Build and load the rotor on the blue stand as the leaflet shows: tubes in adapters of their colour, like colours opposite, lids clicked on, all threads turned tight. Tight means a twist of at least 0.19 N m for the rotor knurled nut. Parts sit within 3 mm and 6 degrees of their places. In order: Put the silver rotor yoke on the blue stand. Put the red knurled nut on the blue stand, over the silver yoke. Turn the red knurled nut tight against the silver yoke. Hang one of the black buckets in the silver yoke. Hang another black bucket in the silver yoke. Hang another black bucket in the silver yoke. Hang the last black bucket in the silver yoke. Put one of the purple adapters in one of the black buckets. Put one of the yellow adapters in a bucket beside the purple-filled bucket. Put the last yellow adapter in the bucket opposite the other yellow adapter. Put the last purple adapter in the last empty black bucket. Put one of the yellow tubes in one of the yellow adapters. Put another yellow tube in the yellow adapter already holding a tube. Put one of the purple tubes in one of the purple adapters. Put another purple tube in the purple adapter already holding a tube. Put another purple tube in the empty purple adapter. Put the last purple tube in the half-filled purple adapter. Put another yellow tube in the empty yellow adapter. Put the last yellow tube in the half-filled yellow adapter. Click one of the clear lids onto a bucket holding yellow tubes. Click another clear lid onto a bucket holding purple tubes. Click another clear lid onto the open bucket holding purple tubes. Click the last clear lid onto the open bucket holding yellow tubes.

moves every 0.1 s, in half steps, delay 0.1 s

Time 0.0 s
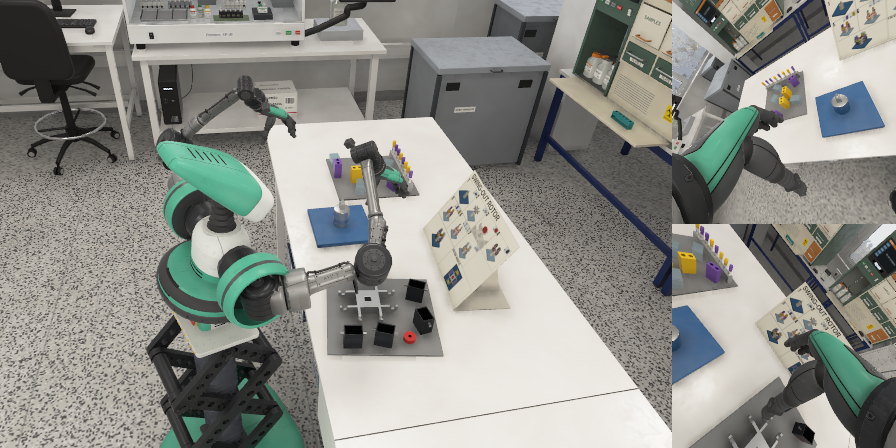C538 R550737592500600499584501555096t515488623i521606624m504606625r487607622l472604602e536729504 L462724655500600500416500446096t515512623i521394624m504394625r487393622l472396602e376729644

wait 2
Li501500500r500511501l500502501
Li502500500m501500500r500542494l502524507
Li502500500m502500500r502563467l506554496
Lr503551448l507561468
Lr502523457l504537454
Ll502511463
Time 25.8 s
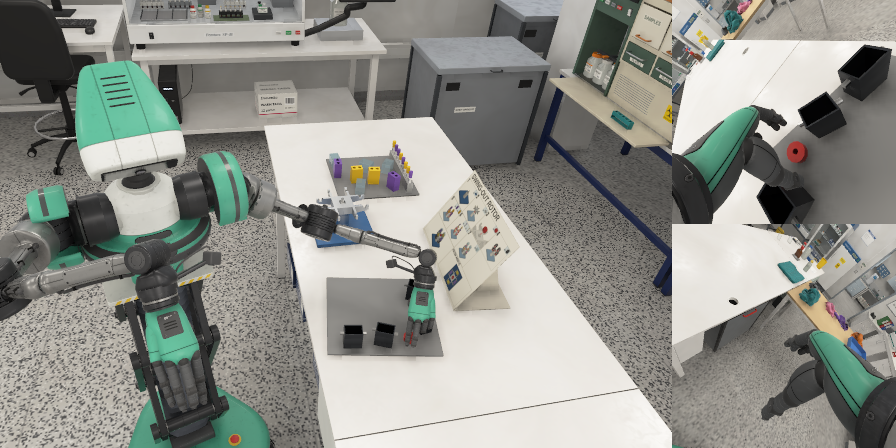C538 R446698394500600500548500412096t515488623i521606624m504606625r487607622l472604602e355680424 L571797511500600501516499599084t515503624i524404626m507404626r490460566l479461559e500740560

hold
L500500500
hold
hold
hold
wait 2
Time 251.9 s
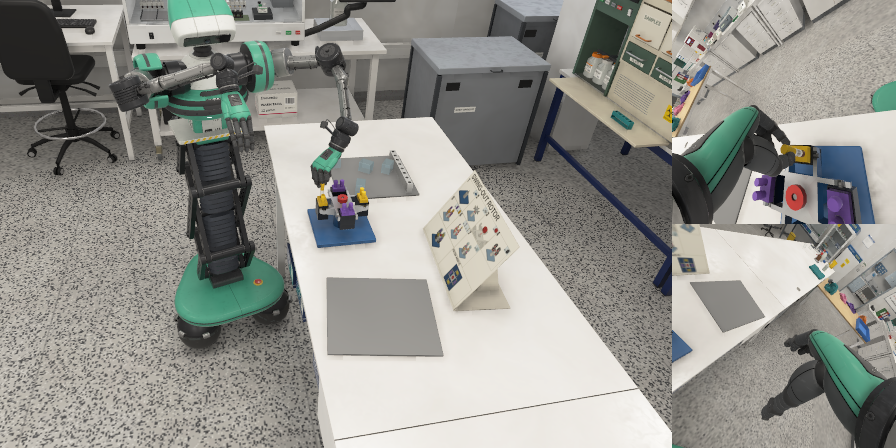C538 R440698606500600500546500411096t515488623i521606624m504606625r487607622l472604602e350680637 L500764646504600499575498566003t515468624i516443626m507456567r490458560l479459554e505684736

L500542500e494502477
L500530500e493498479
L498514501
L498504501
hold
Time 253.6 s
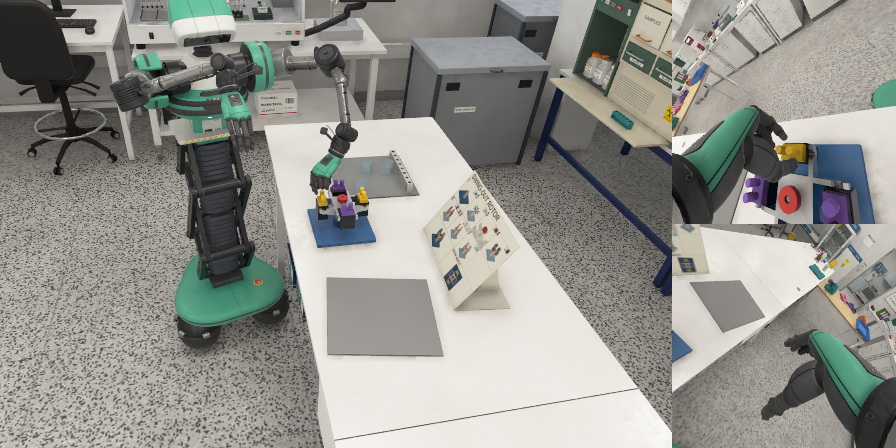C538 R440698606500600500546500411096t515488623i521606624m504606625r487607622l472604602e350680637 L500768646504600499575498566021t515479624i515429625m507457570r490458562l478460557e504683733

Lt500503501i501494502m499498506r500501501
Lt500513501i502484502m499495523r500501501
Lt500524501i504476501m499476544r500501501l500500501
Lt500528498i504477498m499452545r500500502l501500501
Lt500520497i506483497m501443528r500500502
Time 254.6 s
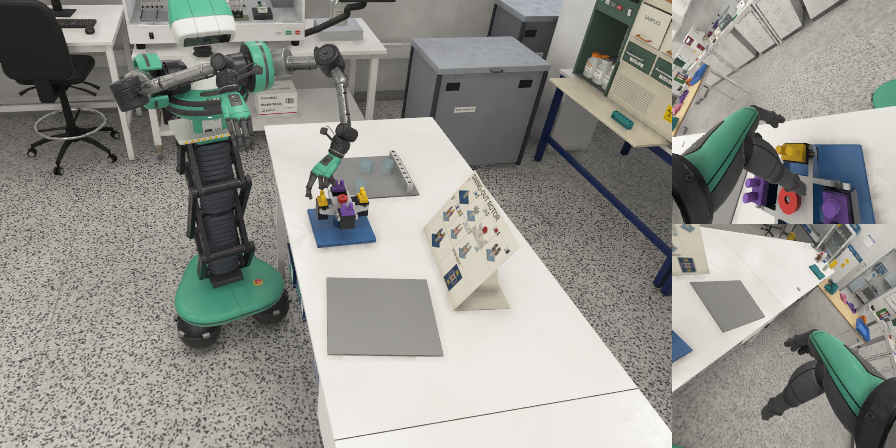C538 R440698606500600500546500411096t515488623i521606624m504606625r487607622l472604602e350680637 L500768646504600499575498566096t515512623i524397625m506395625r490460566l479460559e504683733

L509458514500498500500t500489501i500510500m500511500
L526448538499496498500t500494501
L543454565499492498500i500502499
L559476584497488497500i500501500m500501500
L564498593497488497500t500501499
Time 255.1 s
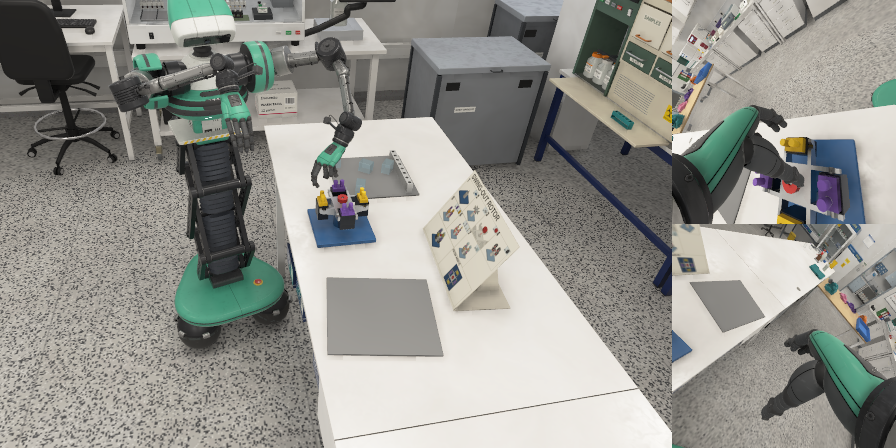C538 R440698605500600500546500411096t515488623i521606624m504606625r487607622l472604602e350680637 L505759653505600498573498568079t515502626i524408625m506407625r490460566l479460559e506680744

L565512594499488498500t500498499
L564516593499488498500t500497500
L565516591497488497500t500496500
L565516591497488497500i500502500m500502500r500500499
L564516593497488497500t500499500i500499500m500501500
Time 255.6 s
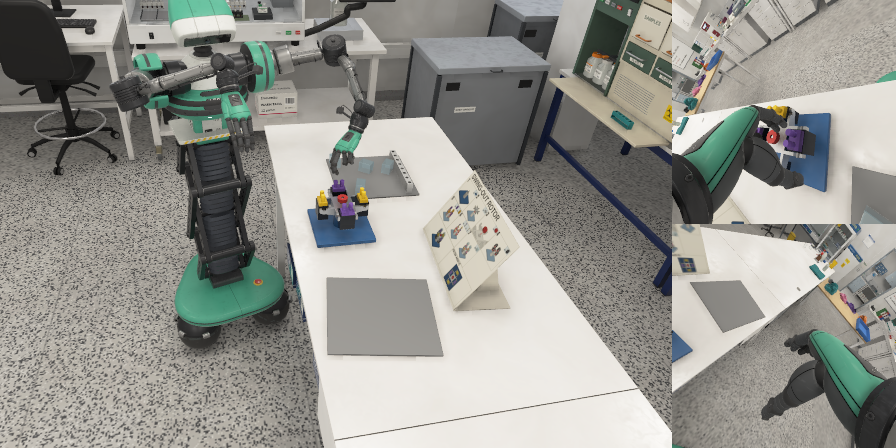C538 R440698606500600500546500411096t515488623i521606624m504606625r487607622l472604602e350680637 L521761676508600496565498576077t515500625i524408626m506407625r490460566l479460559e508687769

L562518594500488497500t500498500i500501500m500502500
L562518591500488497500t500500499i500499500m500499500
L562518591499488496500e466616556
L564518593499488496500t500501500
L566520596500488497500
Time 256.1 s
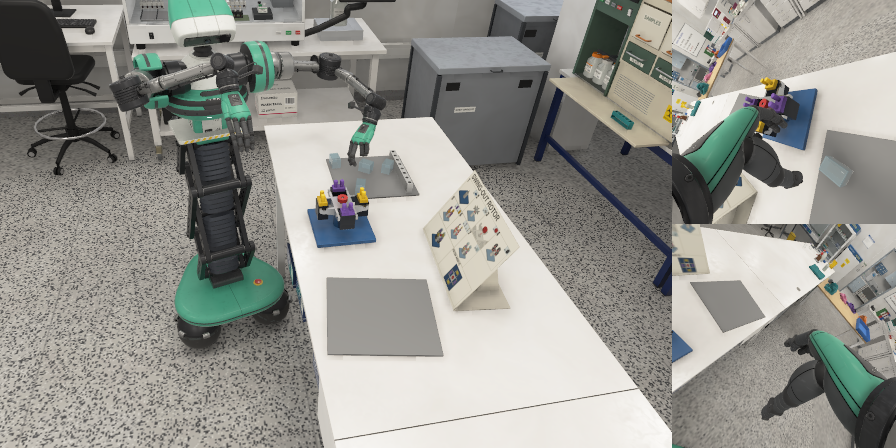C538 R440698606500600500546500411096t515488623i521606624m504606625r487607622l472604602e350680637 L537765699511599493557500582075t515498624i524408626m506408625r490460566l479460559e502713789

L565516594500488497500
L565516594499488496500
L565516594501488494500
L564518593501488494500e487510513
L563520588499488496500e495498509
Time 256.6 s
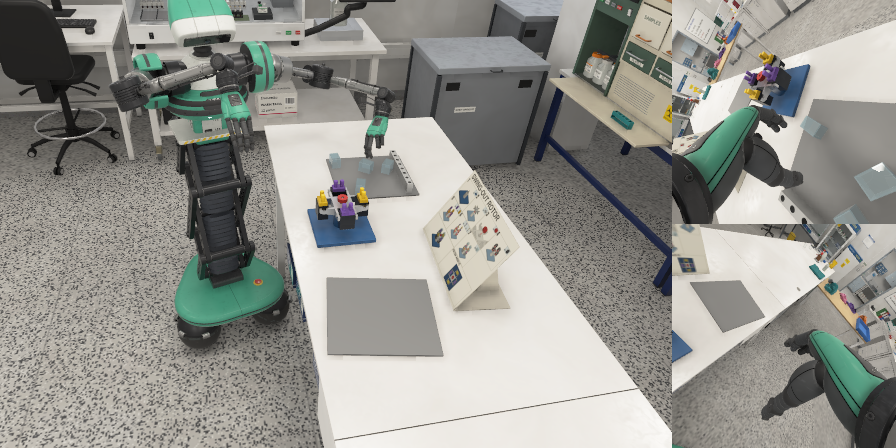C538 R440698606500600500546500411096t515488623i521606624m504606625r487607622l472604602e350680637 L554769723515599492548500588076t515499624i524408626m506408625r490460566l479460559e495725795

L560524585500488497500
L554530578500490497500
L548536567499492496500
L534550547500494497500
L521560529502496496500
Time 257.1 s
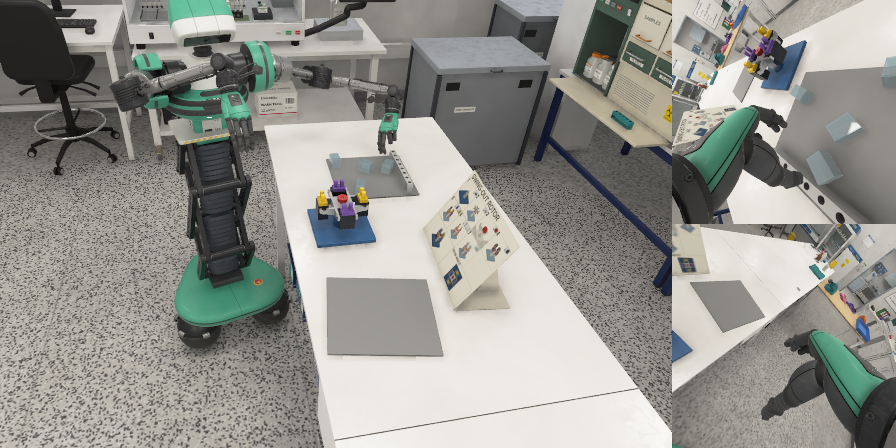C538 R440698606500600500546500411096t515488623i521606624m504606625r487607622l472604602e350680637 L569778745518598492539500592076t515499624i524408626m506408625r490460566l479460559e495726795

L509562514
L501556504
L500536500
L500518500500500500500
hold
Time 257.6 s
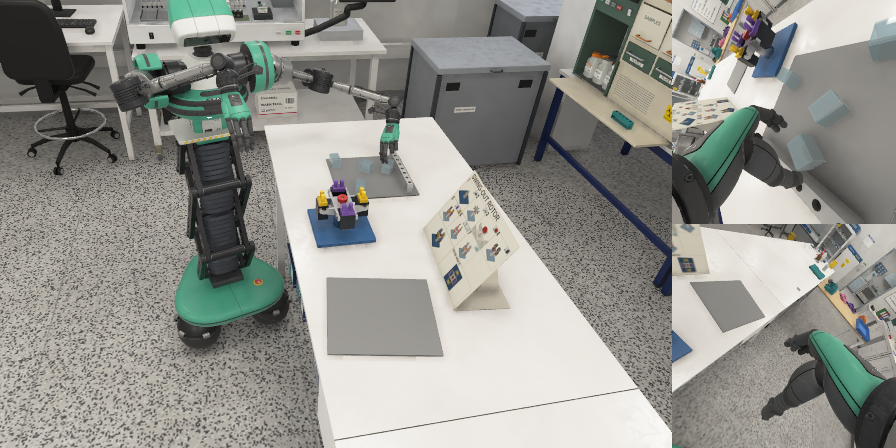C538 R440698606500600500546500411096t515488623i521606624m504606625r487607622l472604602e350680637 L571790747520598493538499593076t515499624i524408626m506408625r490460566l479460559e495729792

hold
hold
L501518502t500495500i500504500m500505500
L501538502
L501546502499498498500i500504500m500505500
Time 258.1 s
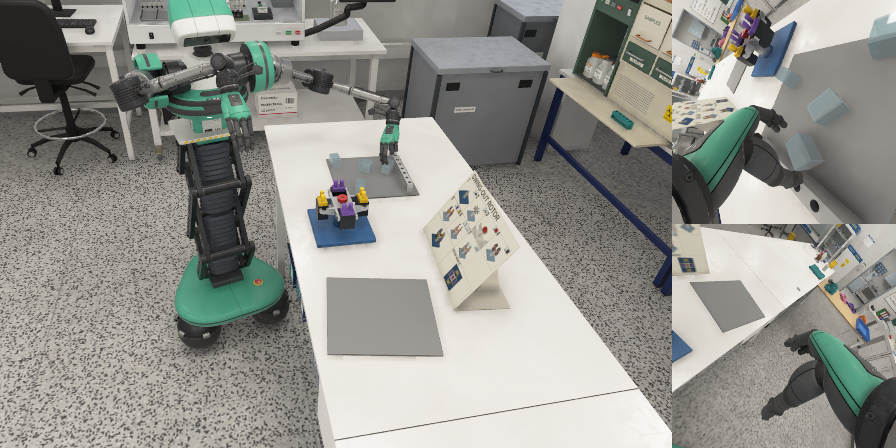C538 R440698606500600500546500411096t515488623i521606624m504606625r487607622l472604602e350680637 L571793747519598493538499593071t515497625i524410626m506410625r490460566l479460559e496730790

L501540502t500496500i500504500m500505500
L500524503499500498500t500496500i500504500m500505500
Lt500496500i500504500m500505500
L500500500t500496500i500504500m500505500
Lt500496500i500504500m500505500
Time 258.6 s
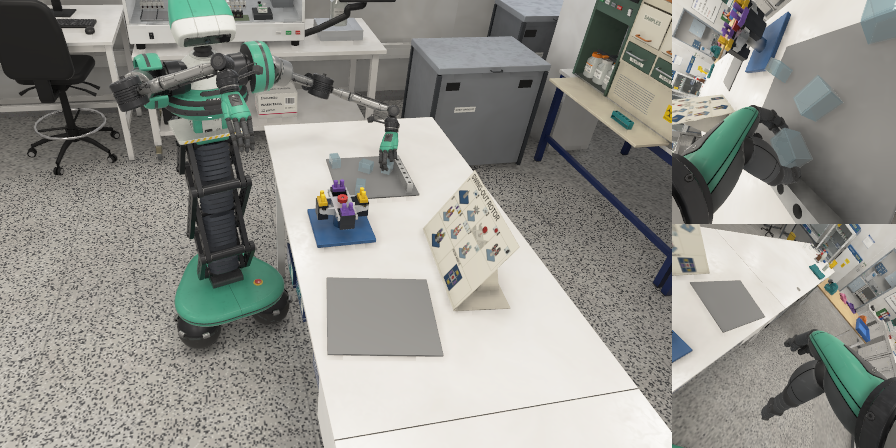C538 R440698606500600500546500411096t515488623i521606624m504606625r487607622l472604602e350680637 L571800748520598492537499593060t515491624i524416626m506417625r490460566l479460559e495733789

Lt500496500i500505500m500505500
Lt500496500i500505500m500505500
Lt500501500i500505500m500499500
Lt499500500i500501500m500501500
Lt500494499i500502499m500503499
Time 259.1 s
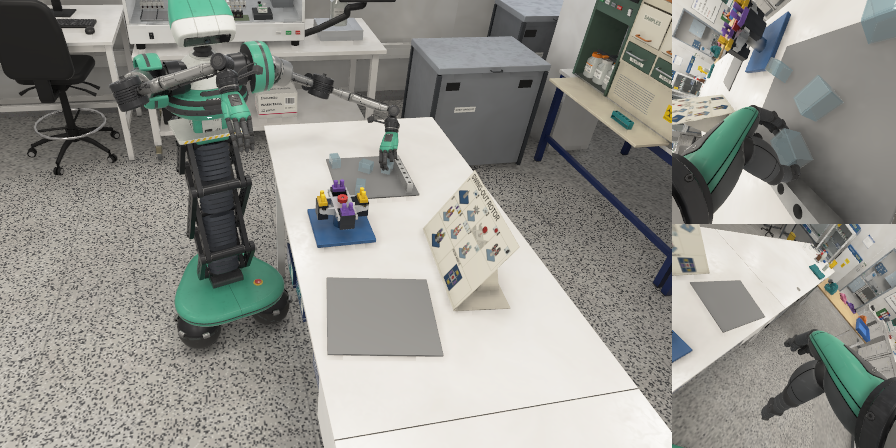C538 R440698606500600500546500411096t515488623i521606624m504606625r487607622l472604602e350680637 L571800748520598492537499593051t515489625i524422626m506422625r490460566l479460559e496733788

L500496500t501487499i500504499m500506499r500500497l500500498
L500480497t501484498i499506499m500507498e502486512
L498460488498498501500r500500497l501500497
L495448460500494500500t501485498i499508499m500509498r500500497
L493446428500488500500r500500497l501499498
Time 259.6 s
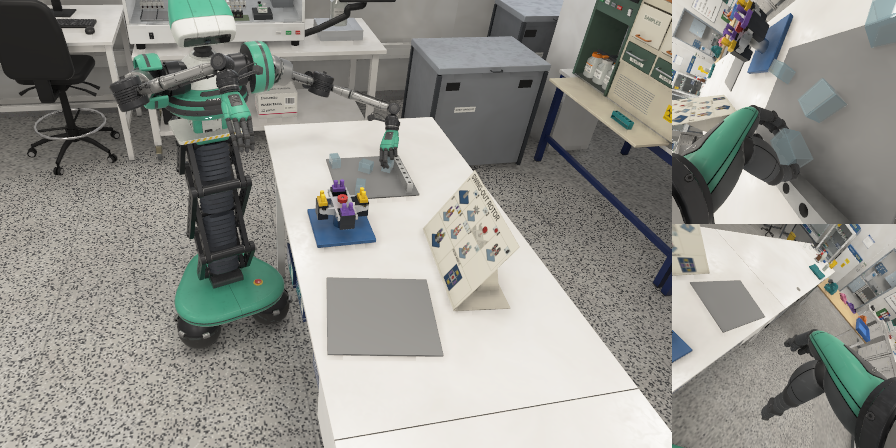C538 R440698606500600500546500411096t515488623i521606624m504606625r487607622l472604602e350681637 L571797747520598492537500593049t515487624i523422625m506422625r490460563l479460557e496731790

L490450407500484500500r500500497l500500498
L490454400498484501500
L491456398498484501500r500499497l500500498e515478487
L491456398500484500500
L485456401500484500500
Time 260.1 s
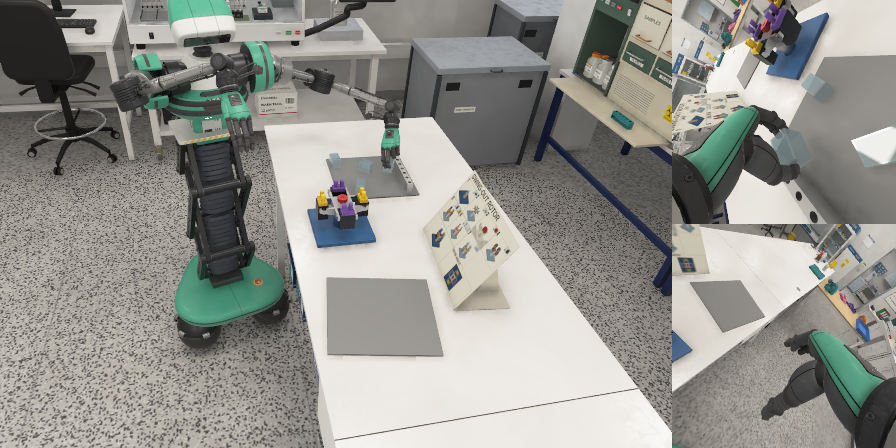C538 R440698606500600500546500411096t515488623i521606624m504606625r487607622l472604602e350681637 L569784724520598495525500597049t515487624i523423625m506423625r491460559l479460554e497727790

L483456400499484498500r499499499l500499498
L478456401497484500500
L474456402497484500500
L471456405500482500500r500499499l500499499
L468456405500482500500
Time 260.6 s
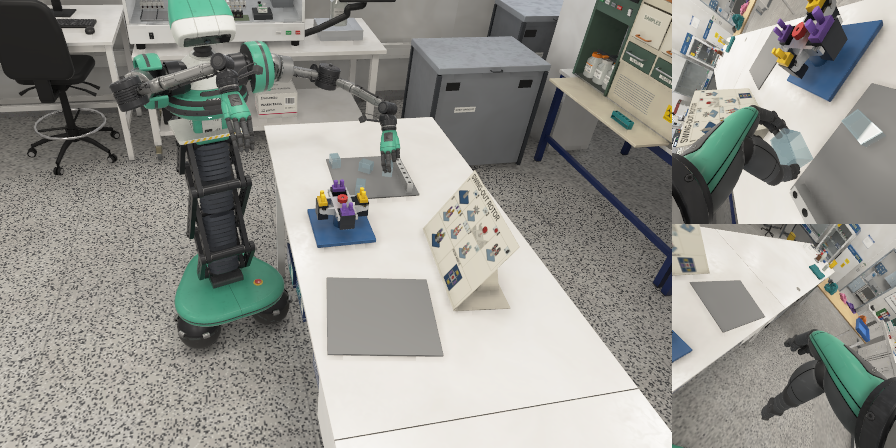C538 R440698606500600500546500411096t515488623i521606624m504606625r487607622l472604602e350680637 L564774699520598498511499599049t515487624i523423625m506423625r490459557l478459551e503720784

L461456405497484500500
L455456408497484500500
L450458411500484500500
L449458413500484500500
L447458414500484500500
